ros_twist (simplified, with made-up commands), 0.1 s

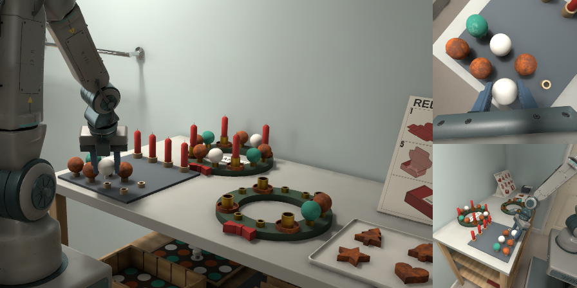R 406 139 61, 30 27 -92, 67 -74 0, 42. Base. Camera -449 -787 491, 79 55 -28, 58 -82 3

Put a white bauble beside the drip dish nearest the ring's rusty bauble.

twist: {linear: {x: 0.087, y: -0.147, z: 0.085}, angular: {x: 0.00, y: -0.02, z: -0.26}}
gripper: {position: 0.038}
cmd_vel: {linear: {x: 0.000, y: 0.000}, angular: {z: 0.00}}
